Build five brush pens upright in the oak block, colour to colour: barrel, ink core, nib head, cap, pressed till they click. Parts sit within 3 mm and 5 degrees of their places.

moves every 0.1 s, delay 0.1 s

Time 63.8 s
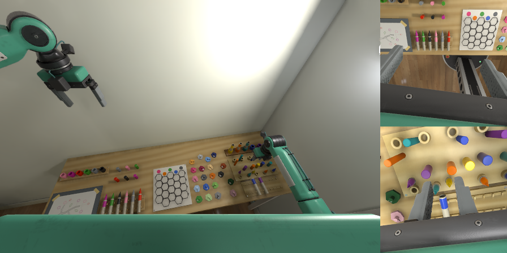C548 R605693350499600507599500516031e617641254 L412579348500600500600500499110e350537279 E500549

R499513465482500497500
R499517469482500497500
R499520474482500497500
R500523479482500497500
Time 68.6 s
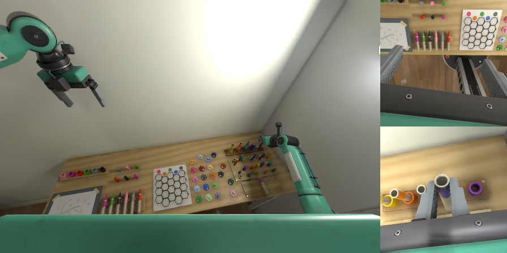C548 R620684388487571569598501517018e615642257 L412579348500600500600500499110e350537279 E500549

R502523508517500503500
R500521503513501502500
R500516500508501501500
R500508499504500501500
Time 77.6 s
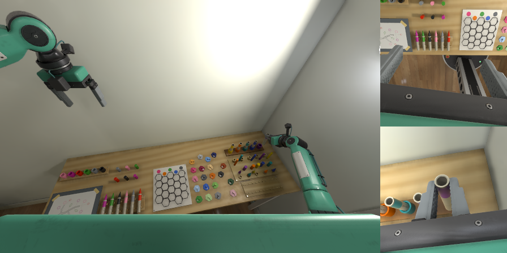C548 R635688393486560578598500518018e615641262 L412578348500600500600500499110e350537279 E500549

R500516501508501501500
R499507500504500501500
R499502499
R500500498500500500500
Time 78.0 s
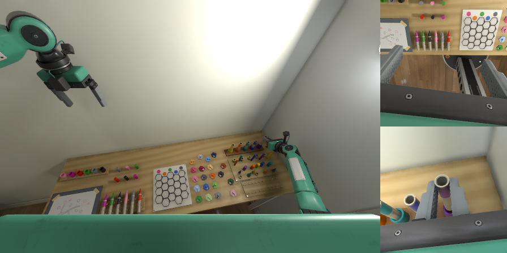C548 R635694394485551585599500517018e612643263 L412578348500600500600500499110e350537279 E500549

hold
hold
R500503499
R500508499
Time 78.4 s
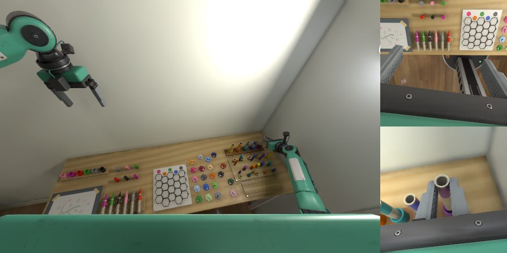C548 R635694394485551585599500517018e611643263 L412578348500600500600500499110e350537279 E500549

R499513500
R499517499
R499518499
R500513499
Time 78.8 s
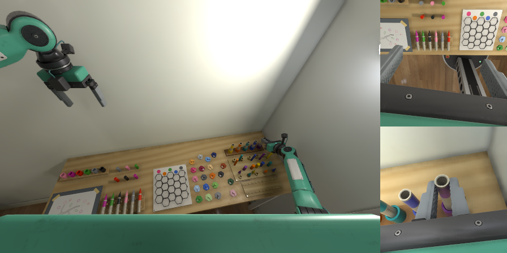C548 R635700394485551585599500517018e609643265 L412578348500600500600500499110e350537279 E500549

hold
R499501499
hold
hold
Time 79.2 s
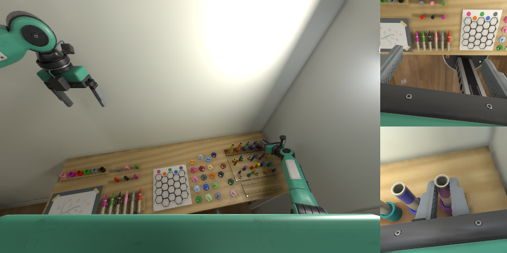C548 R635703394485551585599500517018e608643267 L412578348500600500600500499110e350537279 E500549

R499499499500500500513
hold
R500499499
hold
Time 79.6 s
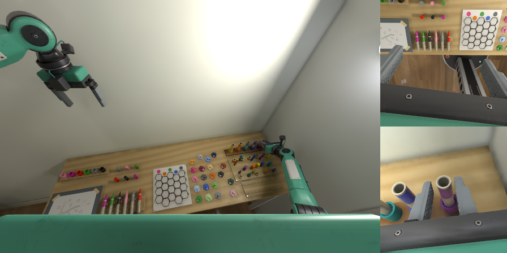C548 R634703394486552584599500517031e608643267 L412578348500600500600500499110e350537279 E500549

R500497499
R501491499498500500500
R501483498496500499494
R502470497491500498500
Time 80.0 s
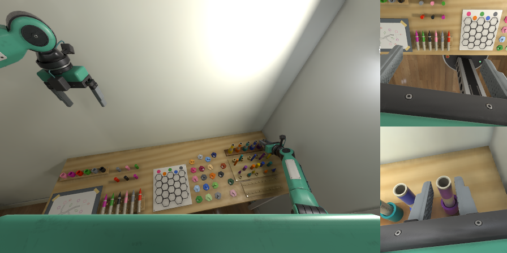C548 R635702394485552584599500517031e609643266 L412578348500600500600500499110e350537279 E500549

R501460495486500498500e524487493
R503465490484500498500
R505478485483500497500
R507488482482500497500
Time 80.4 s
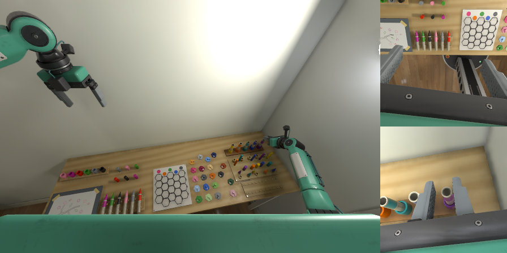C548 R635689392487567573599500517025e618639263 L412579348500600500600500499110e349537279 E500549

R508494480481500497500
R508497479481500497500
R508497478482500497500
R508497478482500497500
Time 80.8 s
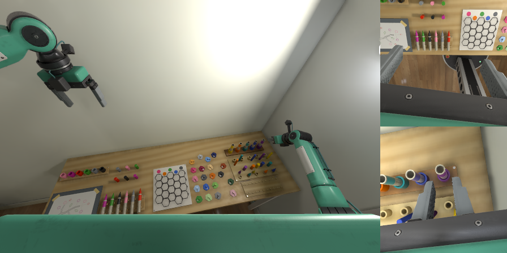C548 R638686384491585551599500517025e625633264 L412579348500600500600500499110e350537279 E500549

R507500478482500497500
R507506481482500497500
R506515483482500497500
R504524486482500497500
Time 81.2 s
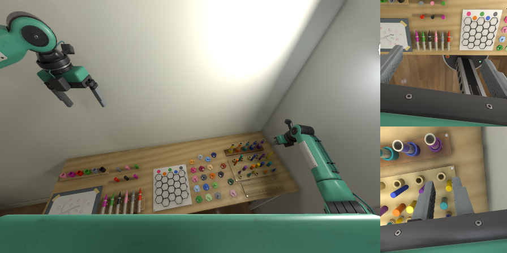C548 R642687375496596527599500517025e629628268 L412579348500600500600500499110e350537279 E500549

R503531488483500497500
R501528492487500498500
R500520496492500499500
R500510497
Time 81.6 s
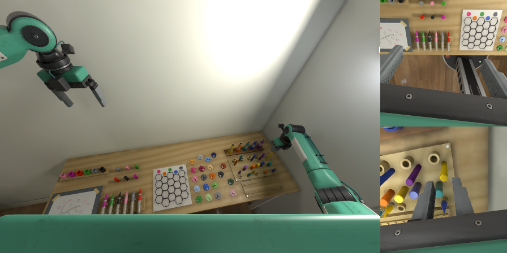C548 R643699370499600503599500517025e625627278 L412579348500600500600500499110e350537279 E500549

hold
hold
hold
R500506500
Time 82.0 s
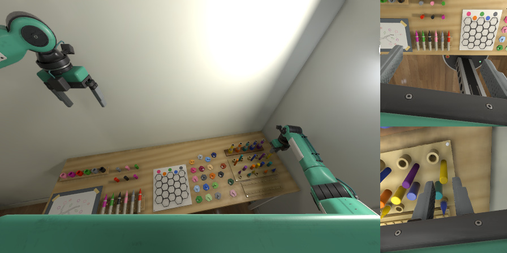C548 R643701370499600500599501517025e624627280 L412579348500600500600500499110e349537279 E500549

R500513500
R499513500
R499508499
R500503499
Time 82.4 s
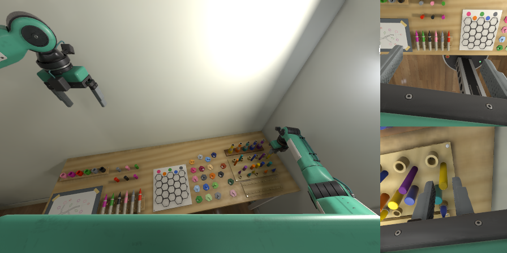C548 R643706370499600500599501517025e622627282 L412579348500600500600500499110e350537279 E500549

hold
hold
R500499499500500500485
hold
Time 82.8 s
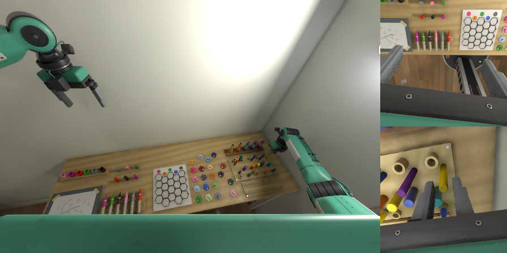C548 R643707370499600500599500517025e622627282 L412579348500600500600500499110e349537279 E500549

hold
R499499499500500500497
hold
R500499499500500500497
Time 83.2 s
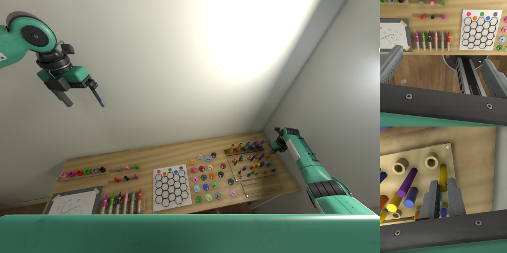C548 R643707370500600500599500517012e622627282 L412579348500600500600500499110e350537279 E500549

R500497499
R500491499
R500482499
R498469499
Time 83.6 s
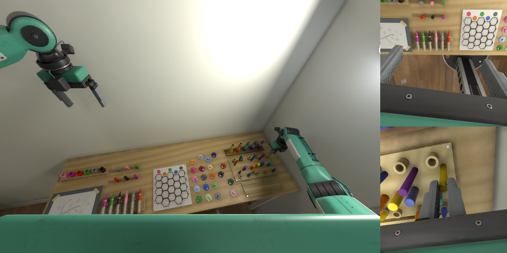C548 R643705370500600500599500517012e622627282 L412579348500600500600500499110e350537279 E500549

R494458499
R484455501
R472460504
R462472507
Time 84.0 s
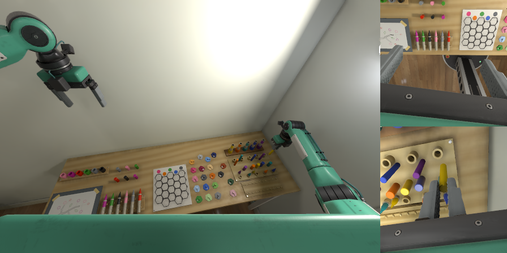C548 R640690371500600500599500517012e626626278 L412579348500600500600500499110e349537279 E500549

R454483509
R450491509
R449495509500500500500
R450496509
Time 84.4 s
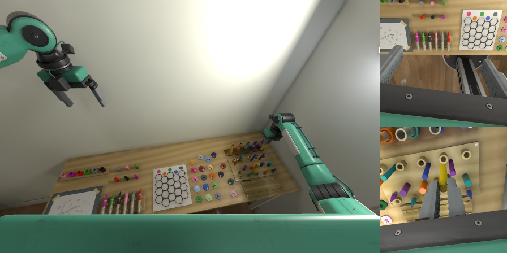C548 R621681374500600500599500517012e622628281 L412579348500600500600500499110e350537279 E500549

R450496508
R450496509
R449496509
R451496509
